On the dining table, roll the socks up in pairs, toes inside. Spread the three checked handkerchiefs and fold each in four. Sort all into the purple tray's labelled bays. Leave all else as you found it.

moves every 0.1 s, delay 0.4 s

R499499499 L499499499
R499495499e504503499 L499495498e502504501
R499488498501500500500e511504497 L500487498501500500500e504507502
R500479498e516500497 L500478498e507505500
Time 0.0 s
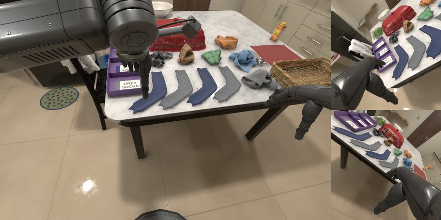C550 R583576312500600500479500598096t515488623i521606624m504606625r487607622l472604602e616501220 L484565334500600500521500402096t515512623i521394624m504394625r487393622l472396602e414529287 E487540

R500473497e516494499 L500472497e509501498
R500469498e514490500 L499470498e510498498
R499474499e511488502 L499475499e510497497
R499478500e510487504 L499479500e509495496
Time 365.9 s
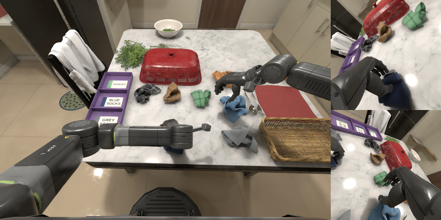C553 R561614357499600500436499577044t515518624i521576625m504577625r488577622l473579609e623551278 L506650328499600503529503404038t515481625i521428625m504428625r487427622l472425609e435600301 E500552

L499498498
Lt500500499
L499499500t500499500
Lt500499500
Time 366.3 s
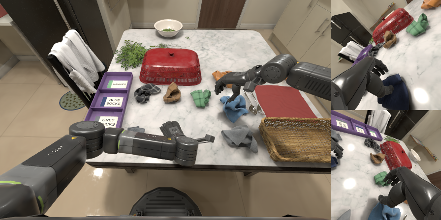C552 R561614357499600500436499577044t515518624i521576625m504577625r488577622l473579609e623551278 L506649328493597521528522407042t515483625i521426625m504426625r487425622l472423609e438600300 E500552

hold
L499499499499500500500t500501500i500498500m500498500r500498500l500498500
L499496499496500499500
L499492499493500497500t500503500i500497500m500497500r500497500l500497500
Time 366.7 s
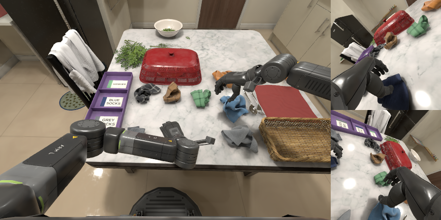C553 R561614357499600500436499577044t515518624i521576625m504577625r488577622l473579609e623551278 L506649328493597523528524407042t515483624i521426625m504426625r487425622l472423609e438600301 E500552

L499491499491500497500
L498492499491500497500i500497500m500498500r500498500l500497500
L498492498494501498500t500503500i500496500m500497500r500497500l500496500
L499493496496502499500t500502500i500498500l500498500
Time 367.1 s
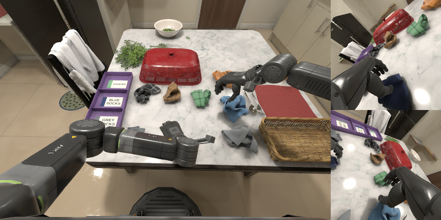C553 R561614357499600500436499577044t515518624i521576625m504577625r488577622l473579609e623551278 L506647328494598517528518406045t515483624i521424625m504423625r487423622l472421609e437599301 E500552

L500494495498503499500t500505500i500496500m500495500r500495500l500496500
L500494495498503499500t500502500i500498500m500498500r500498500l500498500
L500494495498503499500t500506500i500494500m500494500r500494500l500495500
L499495495498503500500t500502500i500498500m500498500r500498500l500499500
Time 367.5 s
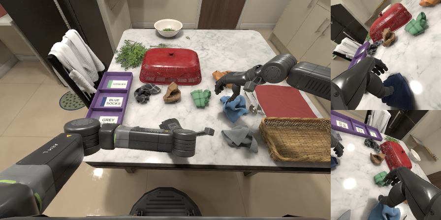C553 R561614357499600500436499577044t515518624i521576625m504577625r488577622l473579609e623551278 L506645327497600509528509404051t515486624i521420625m504421625r487420622l472417610e435598302 E500552

L500496494498503500500t500506500i500494500m500494500r501494500l501497500
L500496494498503499500t500502500i500498500m500498500r501498500
L500496495498503499500t500507500i500493500m500493500r500493500l500493498
L500496495498503499500t500502500i500498500m500498500r500498500l500497499
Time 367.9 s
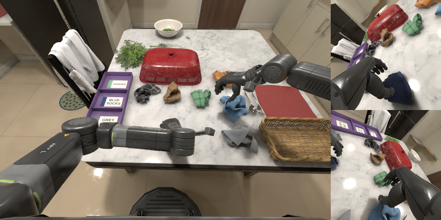C553 R561614357499600500436499577044t515518624i521576625m504577625r488577622l473579609e623551278 L507643325498600505523505403061t515491624i521415625m504415625r487414622l472412610e434598302 E500552

L500497495497502499500t500507500i500494500m500493500r500493500l500494498
L500498496497502500500t500503500i500498500m500498500r500498500l500498499
L499499496t500507500i500493500m500493500r500493499l500495498
L499499497500501500500t500503500i500497500m500497500r500498499l500498499
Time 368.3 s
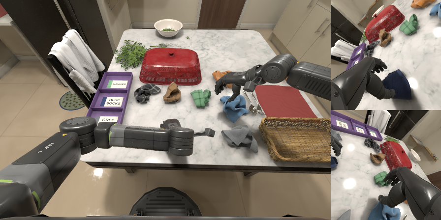C553 R561614357499600500436499577044t515518624i521576625m504577625r488577622l473579609e623551278 L507642323500600502519502402072t515497624i521409626m504409625r488409622l472407608e433597302 E500552

L499500497t500506500i500494500m500493500r500494500l500495498
L500501497t500503500i500497500m500497500r500497500l500497499
L500502497t500506500i500495500m500494500r500494500l500495498e501499501
L499502497t500503500m500497500r500497500l500498499
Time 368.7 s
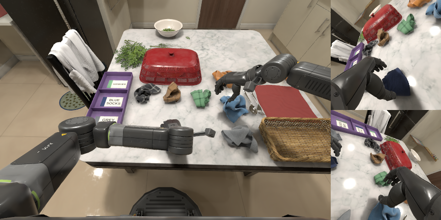C553 R561614357499600500436499577044t515518624i521576625m504577625r488577622l473579609e623551278 L507641322500600500517500401084t515503624i521403626m504403625r488403621l472403606e432597302 E500552

L499502498t500505499i500495499m500494500r500494500l500496498
L499503498
hold
hold
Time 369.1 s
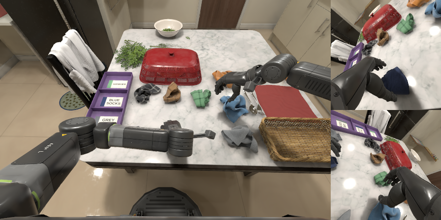C553 R561614357499600500436499577044t515518624i521576625m504577625r488577622l473579609e623551278 L507642321500600500517500401094t515508624i521398625m503398626r488398622l472399604e433597302 E500552

hold
L500504499
L500510499
L500513499
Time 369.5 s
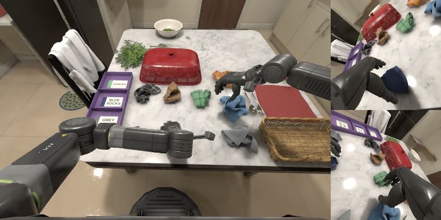C553 R561614357499600500436499577044t515518624i521576625m504577625r488577622l473579609e623551278 L507643320500600500517500401096t515512623i521396625m503394626r487393622l472396602e433598302 E500552

L500513499
L500514500
L500516500
L499514499
L499511499e500502499
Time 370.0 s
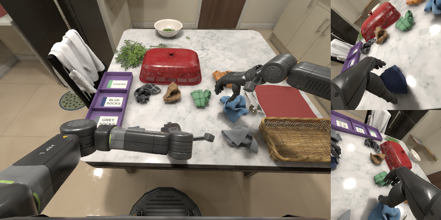C553 R561614357499600500436499577044t515518624i521576625m504577625r488577622l473579609e623551278 L508648320500600500517500401096t515512623i521396625m503394626r487393622l472396602e433600300 E500552

L499506499
hold
hold
Lt500498501i500501501m501503500r500503500l500501501
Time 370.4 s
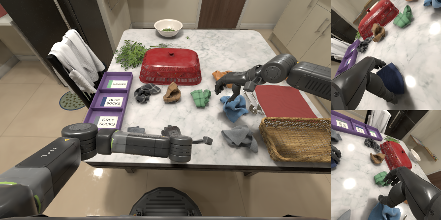C553 R561614357499600500436499577044t515518624i521576625m504577625r488577622l473579609e623551278 L508654320500600500517500401096t515512623i521396625m503394626r487393622l472396602e433602299 E500552

Lt500496501i500502501m501501500r500507500l500504502
Lt500498500i500501500m500502499r500502500l500501501
Lm500501500
Lt500498501i500502500m500502500r500501500
Lt500496502i500503501r500505500l500504502
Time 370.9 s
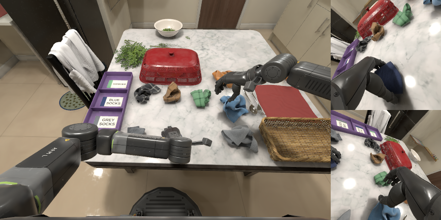C553 R561614357499600500436499577044t515518624i521576625m504577625r488577622l473579609e623551278 L508655320500600500517500401096t515511623i521396625m504394626r487394622l472396603e433601299 E500552

Lt500492502i500505501m500502500r500506500l500505503
Lt500488502i499507501m500503500
Lt500487502i499507501m500504500r500502500
Lt500490501i500506501m500504500r500502500l500502501
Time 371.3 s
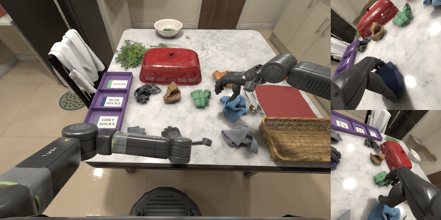C553 R561614357499600500436499577044t515518624i521576625m504577625r488577622l473579609e623551278 L508655320500600500517500401096t515509624i521398625m504396625r487397622l472398603e433601299 E500552

L499499499t500493500m500503500r500502500
Li500503500m500503500r500502500
Lt500497499r500502500l500501501
Lt500497499i500502499m500503500r500503500l500502501
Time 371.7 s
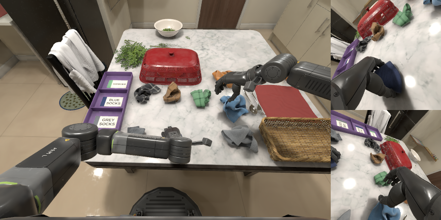C553 R561614357499600500436499577044t515518624i521576625m504577625r488577622l473579609e623551278 L508655320500600500517500401076t515495627i520406627m504400625r488403622l472403606e433601299 E500552

Lt501497499i500503499m500503500r500503500l500502501
Lt501496499i500504499m500504500r500505500l500504501
Lt500494499i500506500m500506500r500506500l500505502
Lt500493499i500507500m500507500r500508500l500507501
Lt500491498i500509499m500509499r500509500l500509501
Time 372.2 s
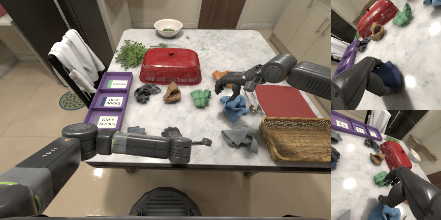C553 R561614357499600500436499577044t515518624i521576625m504577625r488577622l473579609e623551278 L508655320500600500517500401064t515487626i521412626m504405625r488407622l472406607e433601299 E500552

Lt500491498i500509499m500509499r500509500l500509500
Li500508499m500508500r500509500l500508500
Lt500498500m500506501r500508500l500507500
Lm500504500r500506500l500505500
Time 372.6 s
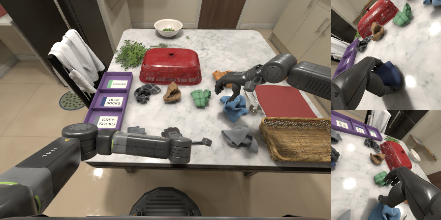C553 R561614357499600500436499577044t515518624i521576625m504577625r488577622l473579609e623551278 L508655320500600500517500401048t516480624i521420626m504414625r488416622l472415609e433601299 E500552

Lt500502501i500499500r500502500l500501500
Lt500506501i500497501m500501500r500498500l500497500
Lt499508501i500496501m500500501r500495500l500495500
hold
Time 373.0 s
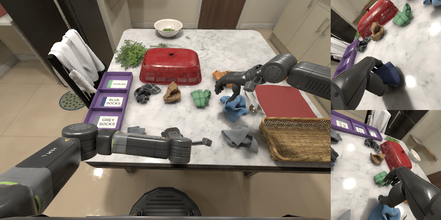C553 R561614357499600500436499577044t515518624i521576625m504577625r488577622l473579609e623551278 L508655320500600500517500401035t516475623i521427625m504422625r488426622l472425609e433601299 E500552

Lt500503500
hold
hold
Lt500499500i500501500r500503500l500502500
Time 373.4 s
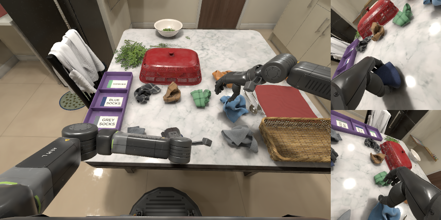C553 R561614357499600500436499577044t515518624i521576625m504577625r488577622l473579609e623551278 L508655320500600500517500401044t515483625i521424626m504423626r488423622l472421609e433601299 E500552

Lt500494499i500503499m500502499r500507500l500507500
Lt501490499i500506499m500503499
Lt501490498m500503499
Lt500491499i500505500m500503500r500503500l500503500
Lt500491499i500505500m500504500r500503500l500503500
Lt500493499i500505499m500504500r500503500
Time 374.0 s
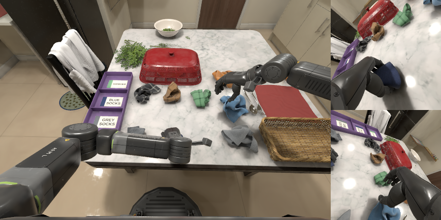C553 R561614357499600500436499577044t515518624i521576625m504577625r488577622l473579609e623551278 L508655320500600500517500401040t515480624i521426625m504424625r488427622l472425609e433601299 E500552

Lt500493499i500505499m500505500r500504500l500504500
Lt500497500r500504500l500504500
Lt500501501i500501501r500504500
Lm500502500r500504500l501503500
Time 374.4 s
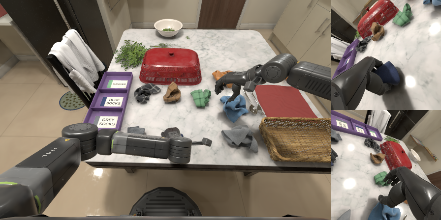C553 R561614357499600500436499577044t515518624i521576625m504577625r488577622l473579609e623551278 L508655320500600500517500401024t516469623i521432625m504428625r488431622l472429609e433601299 E500552

Lt500502500l501503500
Lt499502500i500501500r500503500l500503500
hold
Lt500501501
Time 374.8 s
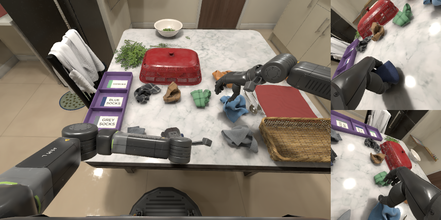C553 R561614357499600500436499577044t515518624i521576625m504577625r488577622l473579609e623551278 L508655320500600500517500401019t516468623i521434625m504432625r488435622l472433609e433601299 E500552

L499499498t500502501i501500500r500499500l500499500
L499498498500500499500m500499500r500496500l500496500
Lt500496499i500502500m500501500r500501500l500501500
Lt500491498i499505499m500502500
Lt501487496i499507498m500504499
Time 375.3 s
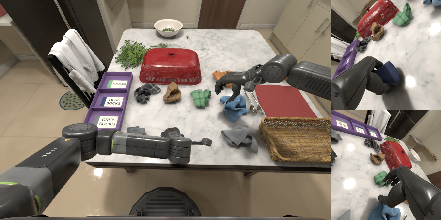C553 R561614357499600500436499577044t515518624i521576625m504577625r488577622l473579609e623551278 L508655320500600500517500401022t515471624i521435625m504433625r488438622l472436609e433601299 E500552

L499498499t501488497i500507498m500504499r500502500
L499494499r500502500l500501500
L499489500
L498484501501500500500m500502500r500502500l500502500
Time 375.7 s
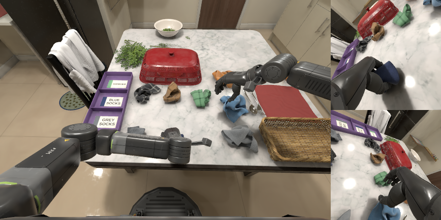C553 R561614357499600500436499577044t515518624i521576625m504577625r488577622l473579609e623551278 L508655320500600500517500401014t515465623i521438625m504435625r488438622l472437609e432601299 E500552

L497480501t500495499
L497478502t500497500i500504500
L496478502t500499500i500503500r500502499e498490507
L493478505500501500500t500499500i500502500l501501500e494488508
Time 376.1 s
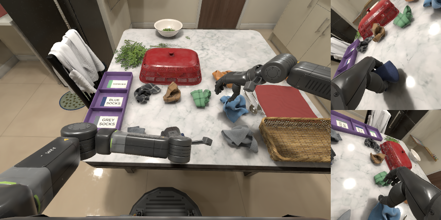C553 R561614357499600500436499577044t515518624i521576625m504577625r488577622l473579609e623551278 L508652320501600500517500401010t516463623i521439624m504436624r488440622l472438609e432601299 E500552

L489479508500502500500t500499500r500502500l501502500e489487507
L483478513500503500500t499500500
L478478517500503500500i500501500
L473478520500503500500t499500500
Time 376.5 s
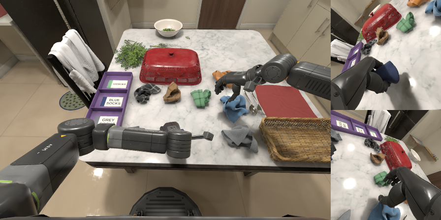C553 R561614357499600500436499577044t515518624i521576625m504577625r488577622l473579609e623551278 L506642322500600500516500401012t515465624i521439625m504437625r487441622l472439609e431597302 E500552

L470478522500503500500
L468480524500503500500
L466483525500503500500r500501499e466480497
L466488525500503500500m500500501e467481495
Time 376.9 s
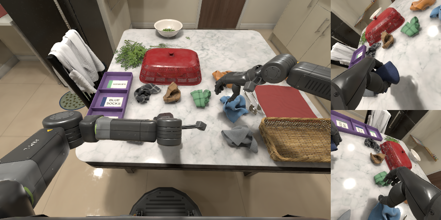C553 R561614357499600500436499577044t515518624i521576625m504577625r488577622l473579609e623551278 L498634329500600500512500401014t515467624i521439626m504437625r487442622l473441609e421591304 E500552

L468492523500503499500t500499500e470485492
L468496522e472488490
L467498522501502500500r500501500l500501500
L465499523501502500500
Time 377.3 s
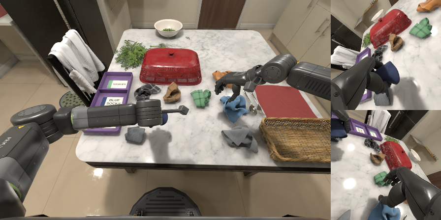C553 R561614357499600500436499577044t515518624i521576625m504577625r488577622l473579609e623551278 L485627339500600500508500400014t515467624i521439626m504437625r487443621l473441609e408583303 E500552

L464500523500502500500
L463500523500502500500
L462501523500502500500
L462501523501502500500
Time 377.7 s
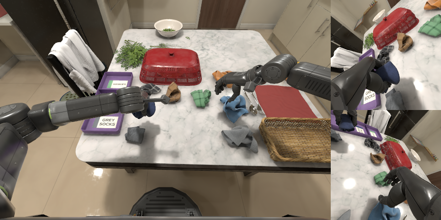C553 R561614357499600500436499577044t515518624i521576625m504577625r488577622l473579609e623551278 L472627349501600500505500400015t515468625i521439626m504437626r487443621l473442609e397579299 E500552

L462501523501502500500e483489489
L464501523500502500500
L465501523500502500500
L467501521500502500500
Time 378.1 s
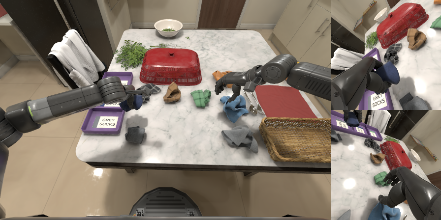C553 R561614357499600500436499577044t515518624i521576625m504577625r488577622l473579609e623551278 L456627359500600500502500400015t515468625i521439626m504437626r487444621l473442609e388575293 E500552

L469501520501502500500
L472501519501502500500
L475502517
L478504515500501500500
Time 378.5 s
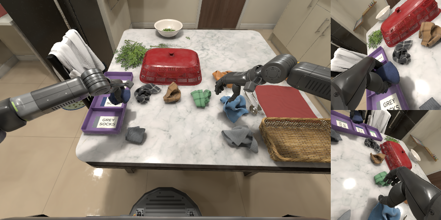C553 R561614357499600500436499577044t515518624i521576625m504577625r488577622l473579609e623551278 L444628367500600500499500400015t515468625i521439626m504437626r487444621l473442609e384572291 E500552

L481506514
L483508514501501500500
L484510513
L485511512500501500500
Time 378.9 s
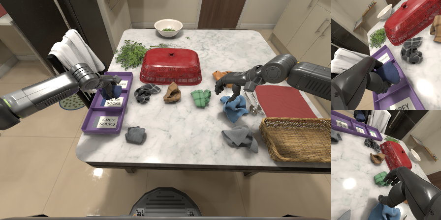C553 R561614357499600500436499577044t515518624i521576625m504577625r488577622l473579609e623551278 L433629375501600500497500400015t515468625i521439626m504437626r487444621l473442609e383571289 E500552

L486513511
L488514511
L490513509e506502505
L495507505
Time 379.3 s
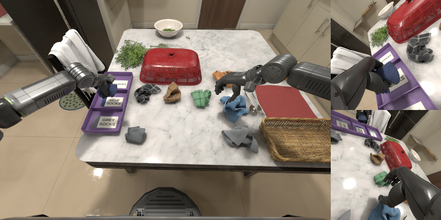C553 R561614357499600500436499577044t515518624i521576625m504577625r488577622l473579609e623551278 L425634382501600500495500400015t515468625i521439626m504437626r487444621l473442609e384572290 E500552

L498501501
hold
hold
hold
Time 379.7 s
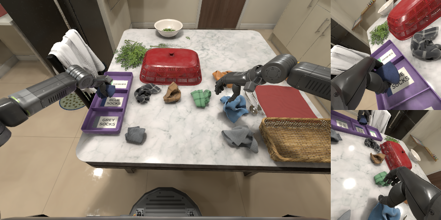C553 R561614357500600500436500577044t515518624i521576625m504577625r488577622l473579609e624551278 L421639386501600500495500400015t515468625i521439626m504437626r487444621l473442609e386574291 E500552

hold
hold
hold
L501498499
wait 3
L500500499
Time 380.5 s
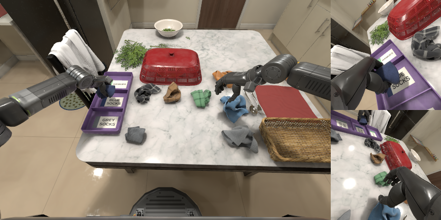C553 R561614357499600500436500577044t515518624i521576625m504577625r488577622l473579609e623551278 L421639386501600500495500400015t515468625i521439626m504437626r487444621l473442609e386574292 E500552

L500502500500501500500
L500504500
L500505499
L500505499
L500505499
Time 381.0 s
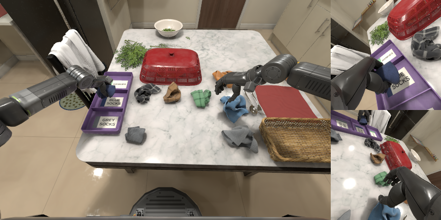C553 R561614357499600500436500577044t515518624i521576625m504577625r488577622l473579609e623551278 L421640386501600500495500400015t515468625i521439626m504437626r487444621l473442609e387574292 E500552

L500505499
L500505499
L500505500
L500505500
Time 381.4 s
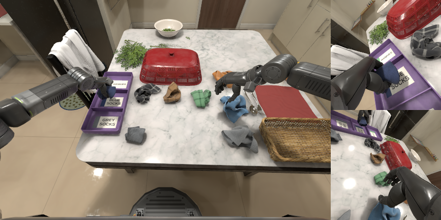C553 R561614357499600500436500577044t515518624i521576625m504577625r488577622l473579609e623551278 L421642386501600500494500400014t515468625i521439626m504437626r487444621l473442609e387575292 E500552

L500504500
L500504499
L500505499
L500505499
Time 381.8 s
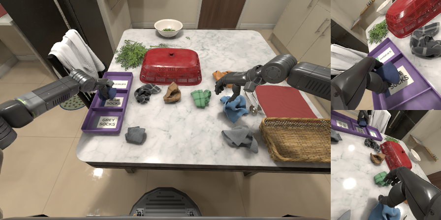C553 R561614357499600500436500577044t515518624i521576625m504577625r488577622l473579609e623551278 L422644386501600500494500400015t515468625i521439626m504437626r487444621l473442609e388576292 E500552

L500505500
L500505500
L500505499
L500504499
